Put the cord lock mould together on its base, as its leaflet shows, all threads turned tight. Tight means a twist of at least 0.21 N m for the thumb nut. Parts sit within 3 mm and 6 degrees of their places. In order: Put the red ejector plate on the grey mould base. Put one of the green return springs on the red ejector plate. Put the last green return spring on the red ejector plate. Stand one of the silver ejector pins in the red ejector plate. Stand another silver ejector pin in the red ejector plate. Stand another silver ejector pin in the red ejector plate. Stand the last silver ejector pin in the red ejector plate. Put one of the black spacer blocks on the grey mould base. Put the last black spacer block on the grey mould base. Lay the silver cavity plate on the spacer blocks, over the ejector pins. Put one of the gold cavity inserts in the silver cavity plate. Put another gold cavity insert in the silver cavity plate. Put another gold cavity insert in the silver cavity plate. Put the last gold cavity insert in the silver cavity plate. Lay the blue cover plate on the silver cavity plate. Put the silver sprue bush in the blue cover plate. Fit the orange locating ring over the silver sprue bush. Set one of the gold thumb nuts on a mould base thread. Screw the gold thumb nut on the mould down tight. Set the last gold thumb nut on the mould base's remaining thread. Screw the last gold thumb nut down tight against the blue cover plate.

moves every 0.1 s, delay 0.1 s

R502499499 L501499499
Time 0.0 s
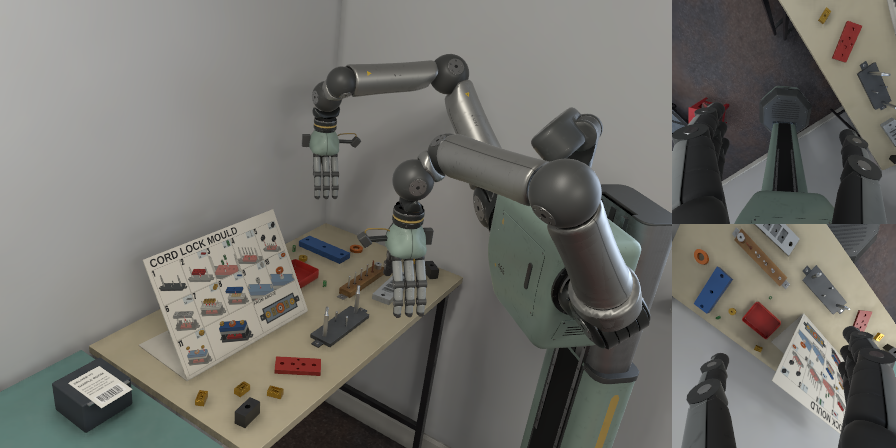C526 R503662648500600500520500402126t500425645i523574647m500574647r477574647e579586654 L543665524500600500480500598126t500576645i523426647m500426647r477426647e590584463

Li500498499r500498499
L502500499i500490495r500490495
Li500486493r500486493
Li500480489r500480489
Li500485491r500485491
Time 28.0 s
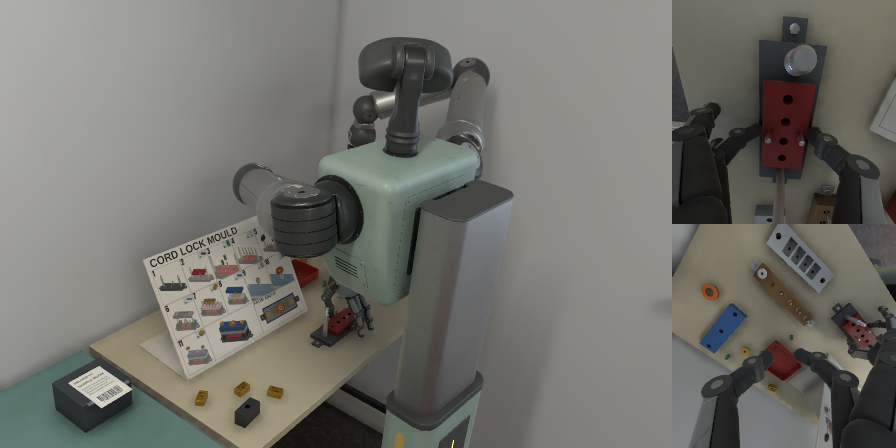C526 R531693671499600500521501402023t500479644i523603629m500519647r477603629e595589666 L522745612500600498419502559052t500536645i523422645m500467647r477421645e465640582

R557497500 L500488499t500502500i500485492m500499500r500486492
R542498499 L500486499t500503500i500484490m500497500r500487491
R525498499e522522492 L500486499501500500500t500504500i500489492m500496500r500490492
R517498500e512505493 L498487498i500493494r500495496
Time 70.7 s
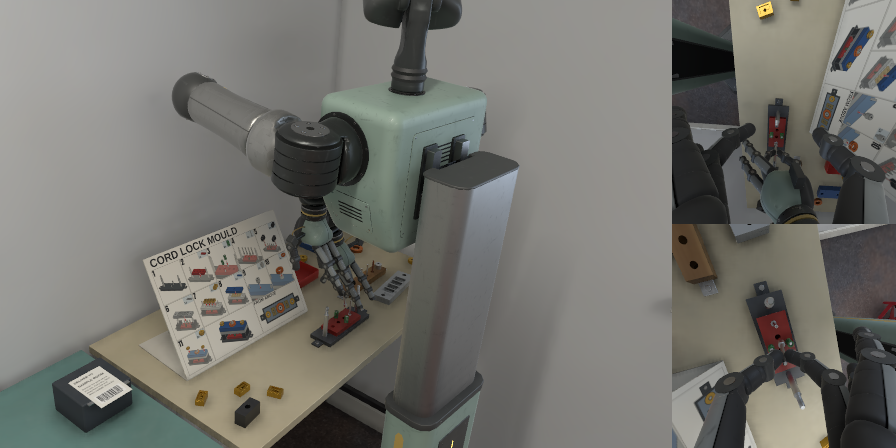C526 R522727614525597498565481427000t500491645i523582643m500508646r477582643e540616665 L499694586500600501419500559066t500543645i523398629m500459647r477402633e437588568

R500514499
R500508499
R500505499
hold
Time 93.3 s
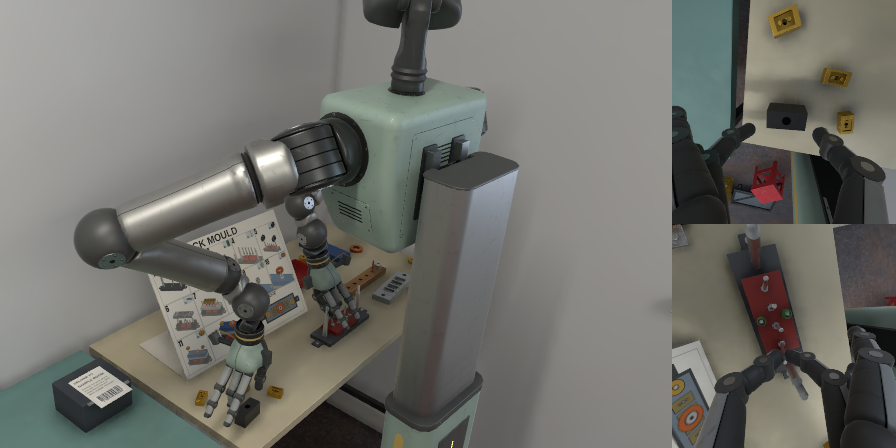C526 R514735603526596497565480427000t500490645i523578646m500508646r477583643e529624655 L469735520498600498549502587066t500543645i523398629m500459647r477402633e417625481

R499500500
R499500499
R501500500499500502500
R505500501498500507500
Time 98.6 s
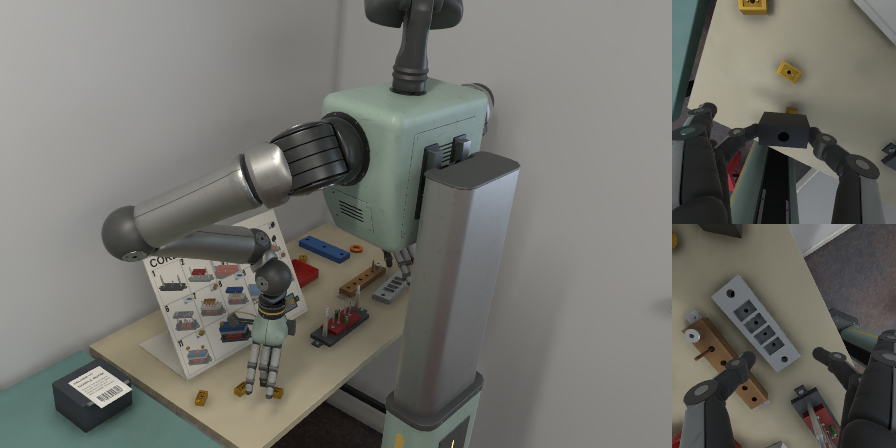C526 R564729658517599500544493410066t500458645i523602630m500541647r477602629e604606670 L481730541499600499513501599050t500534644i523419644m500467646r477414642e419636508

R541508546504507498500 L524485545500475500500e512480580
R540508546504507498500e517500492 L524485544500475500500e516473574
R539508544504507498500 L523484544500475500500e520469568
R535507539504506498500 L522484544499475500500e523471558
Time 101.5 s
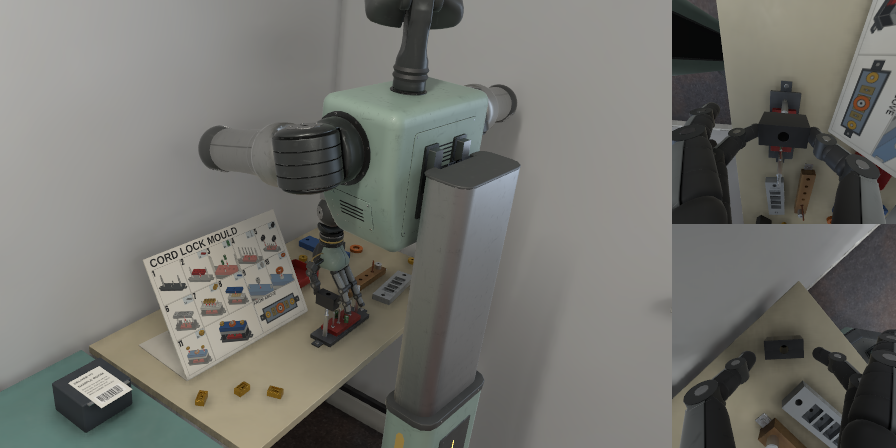C526 R594735692523597505527499404066t500457645i523602630m500541647r477602629e616605665 L511718597502600499420502559050t500534644i523422645m500467646r477413642e448618572

L499517499
L500519498
L501521498
L500523498
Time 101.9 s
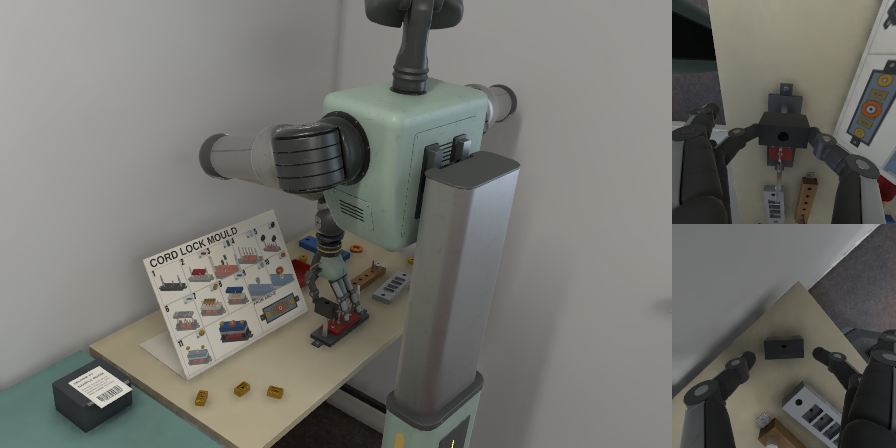C526 R594735692523597505527499404066t500457645i523602630m500541647r477602629e616605665 L511725597503600499420503559050t500534644i523422645m500467646r477413642e449621571

L500523498
L500522498
L500521498
L500516498
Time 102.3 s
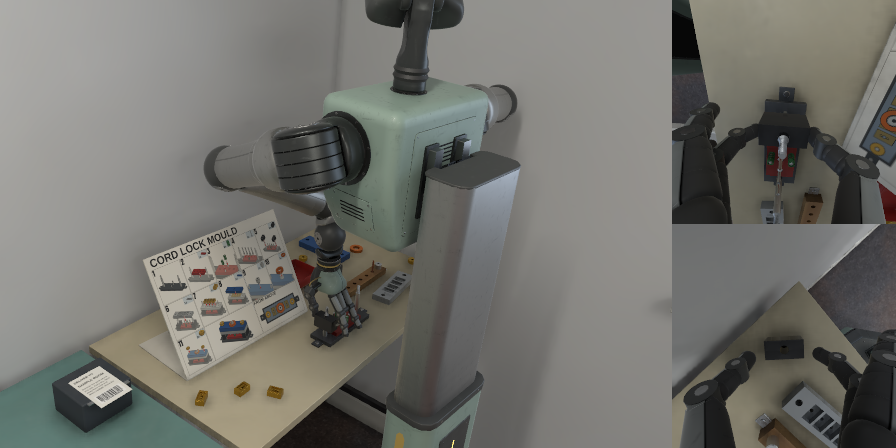C526 R594735692523597505527499404066t500457645i523602630m500541647r477602629e616605665 L511736597502600499420503559050t500534644i523422645m500467646r477413641e452627570

L500511498
L500506498
hold
hold
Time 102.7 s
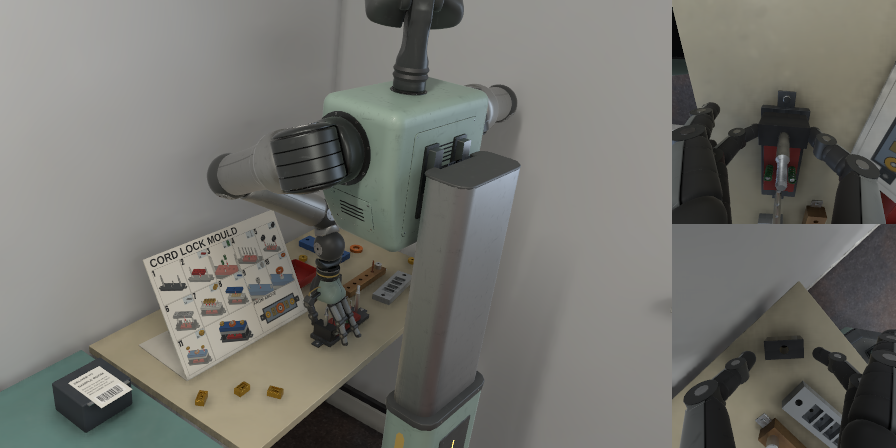C526 R594735692523597505527499404066t500457645i523602630m500541647r477602629e616605665 L511741597502600499420503559050t500534644i523422645m500467646r477413641e453631569

R500504498500501500500 Lt500490498m500515497r500499499
R501509498500502500500 L500498498t500499500m500501500r500499500
R501514498500502500500 Lt500501500m500499500
R500516498t500502500i500501499m500498500 Lr500499499
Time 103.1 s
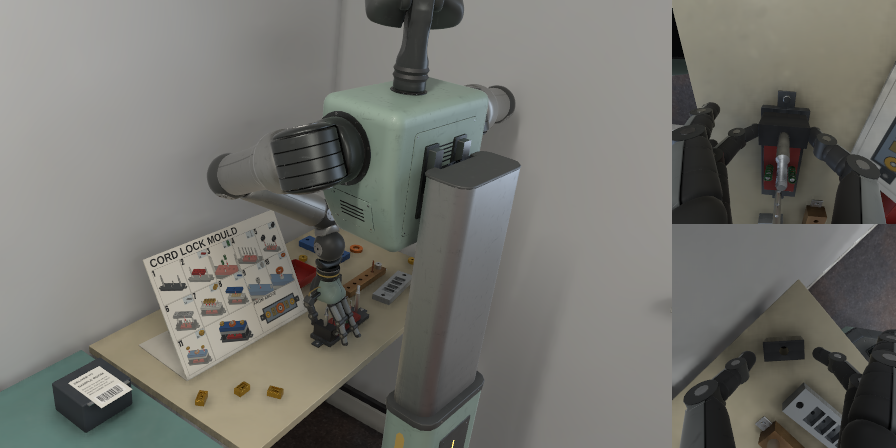C526 R595738691523597505526498403066t500457645i523602630m500541647r477602629e613607666 L511741597502600499420502559052t500535645i523422645m500466647r477414642e453631569

R499513498t500505500m500495500 L500499499t500501500m500499500
R501508498 Lr500501501
R501504498t500505500m500495500 Lt500505500i500498499m500496500
Rt500505500m500495500 L500498499t500505500i500488494m500495500r500492494
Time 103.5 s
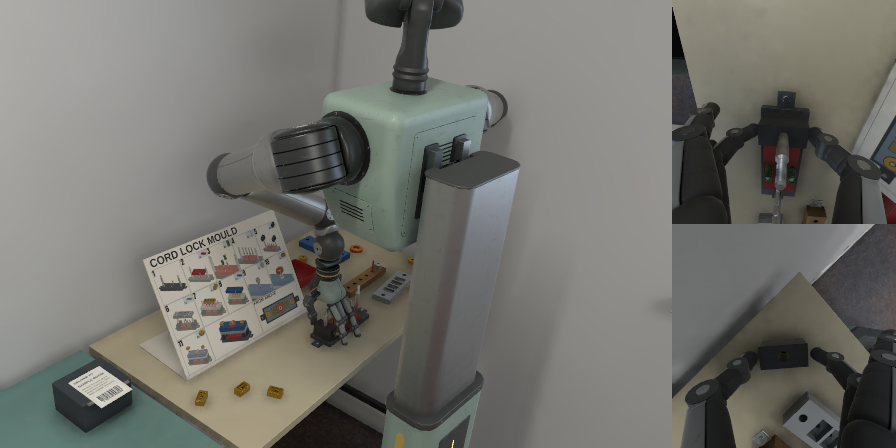C526 R594743691523597504525498403060t500460645i523601631m500538647r477602629e611609666 L511741597502600499420503559055t500537645i523422645m500464647r477413641e453631569

Rt500505500m500495500 L500492499i500486492m500496500r500488492
Rt500502499m500497499 L499487497t500498500i500479486m500502500r500485488
Rt500510498i500499500m500484497r500497503 L494486491t500495500m500505500e491489500
Rt500519495i500497503m500471491r500494505 L487488483501500501500
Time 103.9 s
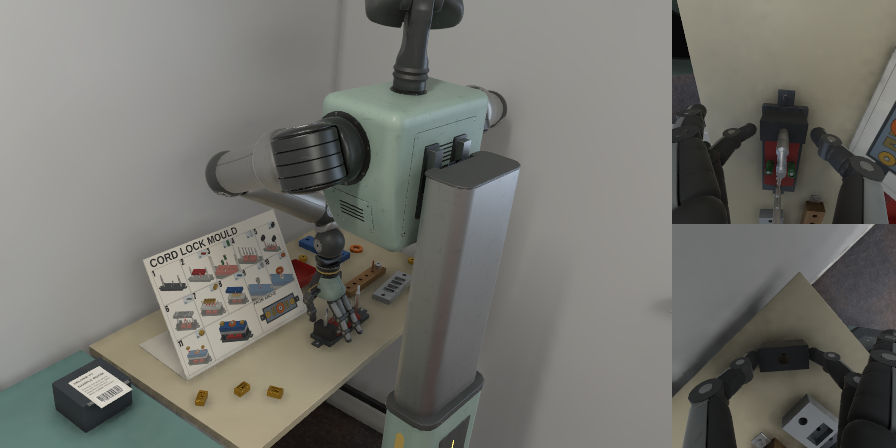C526 R595744691523597504525498403054t500463645i523601631m500534647r477602629e611610666 L511738597502600499420503559062t500540645i523408637m500460647r477406636e452629569

Rt500524493i500494505m500465488 L476489471t500495500m500505500
Ri500494505m500467488r500494505 L468489461500500501500t500495500m500505500
Rt500524494i500494505m500466489r500494505 L464489456500500501500i500499499m500505500
Rt500523494i500495504m500468489r500494505 L465489457501500501500t500495499i500501500m500509498r500497497
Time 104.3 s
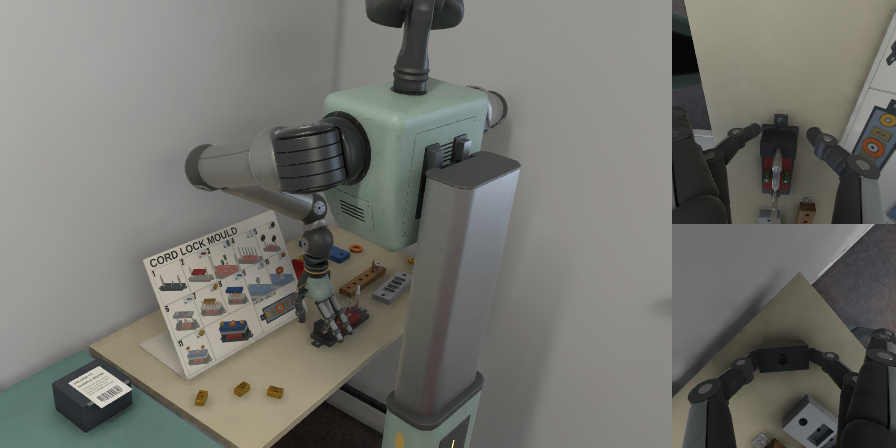C526 R595744691523597504525498403050t500465645i523595635m500532646r477597634e611610666 L501733586501600500420501559051t500535645i523398630m500466647r477401632e440624563

R500498499t500522495i500496503m500469490r500494504 L474491467501500501500t500499500i500499499m500501500
Rt500521495r500496503 L484495479500500501500t500496500i500499500m500507499e487491487
Rt500520495m500470491r500497502 L493498490t500500501m500498501r500496496
Rm500471491r500497502 Lr500496496
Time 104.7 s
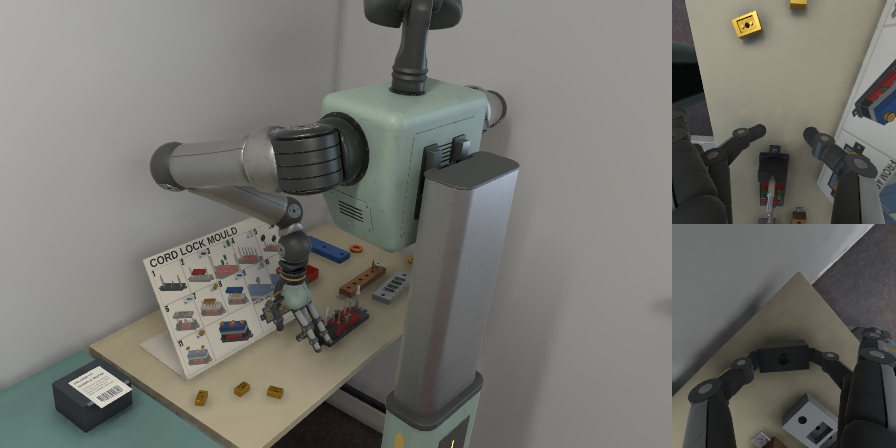C526 R594744691523597504525498403050t500465645i523590640m500532646r477590639e611610666 L488729572500600501420499559040t500531645i523397629m500473646r477402633e428619552

Rr500499501
Ri500499500r500499501 Li500499499
hold
Rr500500499 Lr500496496
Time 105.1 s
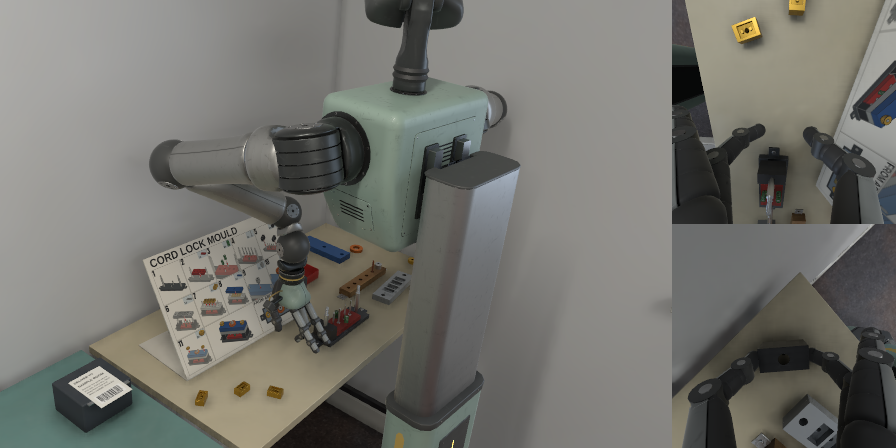C526 R595744691523597504525498403050t500465645i523589640m500533646r477589640e611610666 L488729572500600501420499559043t500532645i523399630m500471647r477402633e428619552

Ri500496502r500501499
R500498499i500494503r500499500
Ri500494503r500495503
Ri500495503 Lr500496496
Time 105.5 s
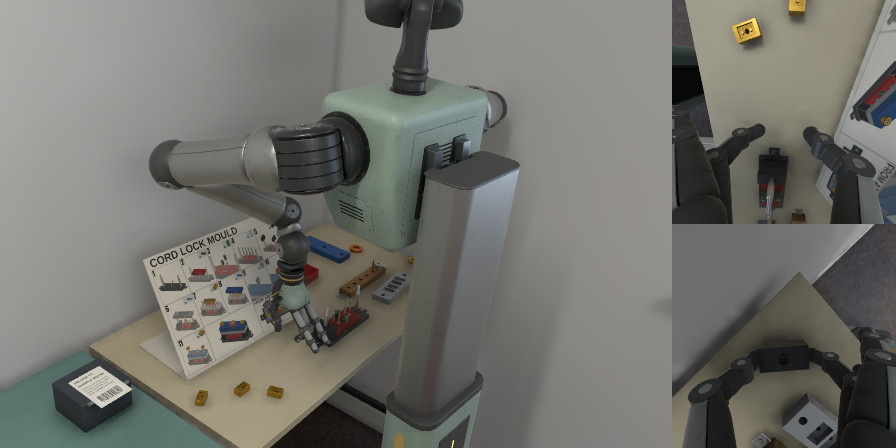C526 R594744691523597504525498403050t500465645i523585642m500533646r477588640e611610666 L488729572500600501420499559044t500532645i523399630m500470647r477402633e428619552

Ri500495502r500495503
L500499498
R500496498
R500493496 Lr500496496
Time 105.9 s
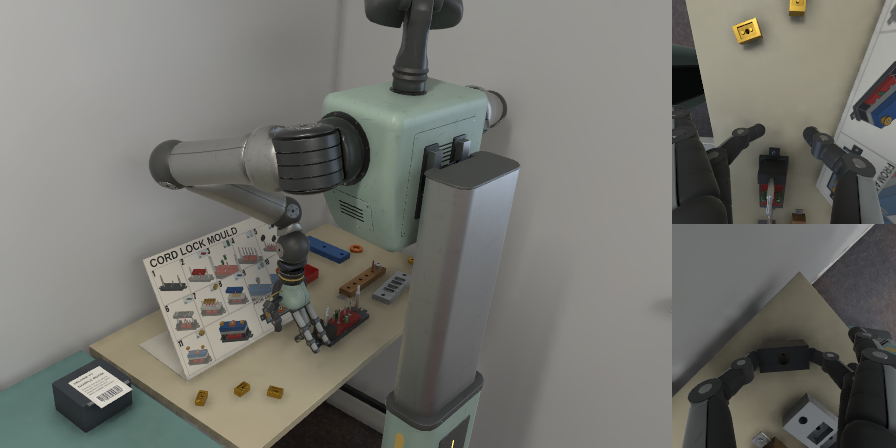C526 R594744691523597504525498403050t500465645i523578645m500533646r477582644e611610666 L488729572500600501420499559044t500532645i523399630m500470647r477402633e428619552

R497490488501498500500
R492488476500495500500
R487485462500492500500
R483482451500489500500 Lr500496496
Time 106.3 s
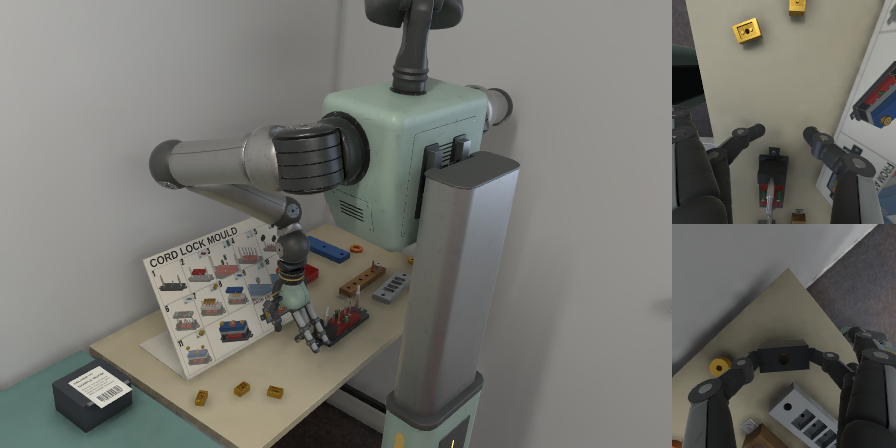C526 R592740685523597506530499405050t500465645i523578645m500533646r477582644e614608665 L488729572500600501420499559044t500532645i523399630m500470647r477403634e428619552

R480480445500488501500
R478480444499488501500
R476480448499488500500e489501505
R469480449500487500500e475505511 Lr500496497
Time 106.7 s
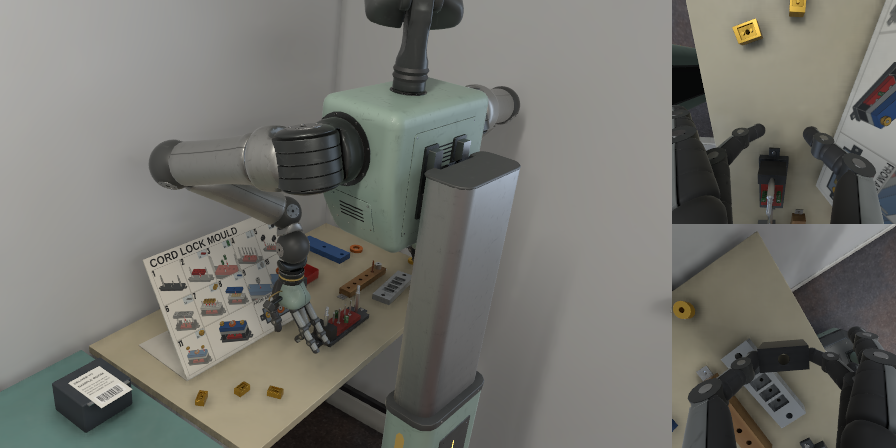C526 R581730659520597510549499413050t500465645i523578645m500533646r477582644e616606665 L488729572500600501420499559044t500532645i523399630m500470647r477403634e428619552

R464480454500487500500e463509514
R459480457500488499500
R454480461500488499500 Lr500496496
R451480465500488499500
